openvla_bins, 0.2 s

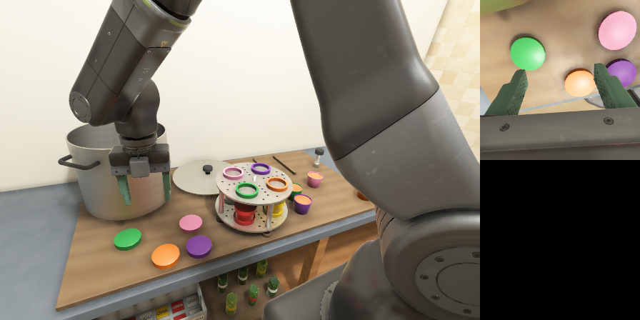R -210 83 518, -6 89 45, 97 -6 25, 74. Base. Camera 451, 7 -89 -45

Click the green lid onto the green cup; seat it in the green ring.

101 145 124 129 113 121 171 128 128 128
